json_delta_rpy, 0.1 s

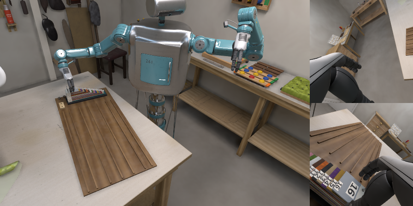R 213 -568 122, 0 0 -100, 74 68 0, 68, tips 15 5 125, 21 87 126, 4 88 126. L 315 411 510, 0 0 -100, -100 0 0, 96, tips 15 12 123, 21 -106 124, 4 -106 125. Base. Camera 1312 241 937, -79 -15 -59, -23 97 5

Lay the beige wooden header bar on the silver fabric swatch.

{"right": {"position": {"x": 9.3, "y": -4.6, "z": 11.2}, "grip": 0.84, "middle": {"middle_x": 0.0, "middle_y": -0.1, "middle_z": -0.9}}}
